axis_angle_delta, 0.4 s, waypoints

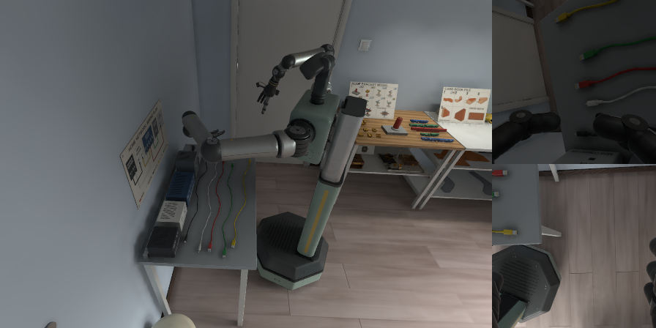R 412 -276 310, 30 13 -95, 43 -91 1, 126, tips 0 -75 145, 23 74 147, 0 74 147, -23 74 147. L 539 117 184, -23 -60 -76, -4 79 -61, 25, tips 0 25 128, 23 -101 131, 0 -18 130, -23 -101 131. Base. Camera -70 1124 1016, 29 -72 -63, -91 -41 5

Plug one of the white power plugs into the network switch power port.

right position: 0.0 0.0 0.0
left position: 1.3 -1.2 -3.6; rotation: 0.18 -0.53 -0.83 24.5; gripper: 2.4; thumb: 0.0 -0.3 0.1; index: 0.0 -0.2 -0.2; middle: 0.0 -0.2 0.1; ring: 0.0 -0.1 -0.2
base: 0.0 0.0 0.0
